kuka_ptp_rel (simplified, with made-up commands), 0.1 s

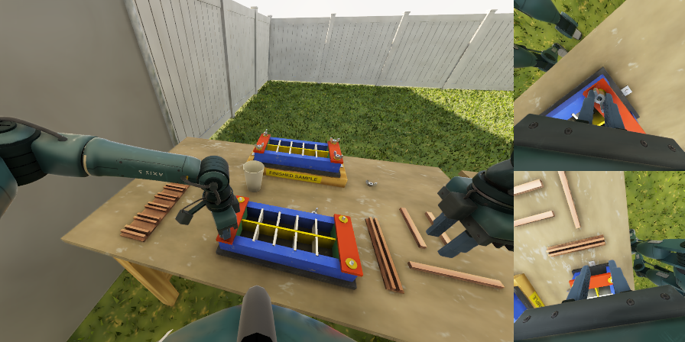R joints 111 93 -98 131 -82 100 -37, 298 -366 216, 1 0 -100, -97 24 -1, 34. L joints 99 30 -112 112 -89 71 -164, 394 90 101, 0 0 -100, 90 44 0, 17. Torso joints 457. Base. Head 0 38. Camera 116 0 534, 79 0 -62, 0 -100 0

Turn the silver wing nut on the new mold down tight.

R: PTP_REL {A1 -0.35, A2 -1.03, A3 -0.19, A4 -0.57, A5 -0.16, A6 -0.53, A7 1.89}
R: GRIP(31.2)
L: PTP_REL {A1 -0.03, A2 0.01, A3 0.00, A4 -0.06, A5 0.03, A6 -0.01, A7 0.13}
L: GRIP(30.3)
